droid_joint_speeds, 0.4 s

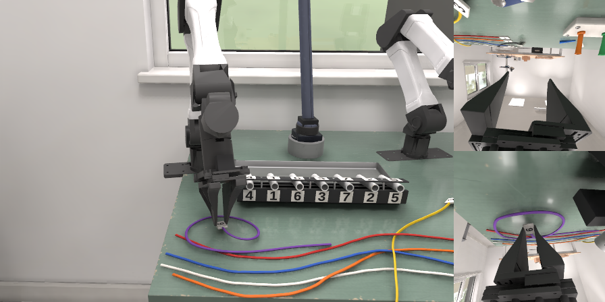R joints 1 -11 141 20 88 -5, 342 -292 21, 51 5 -86, -12 99 -2, 18. L joints -10 -39 159 -6 67 -18, 359 302 104, 90 -22 -38, 30 95 14, 75. Camera 953 -374 423, -91 14 -39, 15 99 1

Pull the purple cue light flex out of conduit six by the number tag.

[0.00, 0.00, 0.00, 0.00, 0.01, 0.01, 0.59, 0.00, 0.00, 0.00, 0.00, 0.00, 0.00, 0.00]
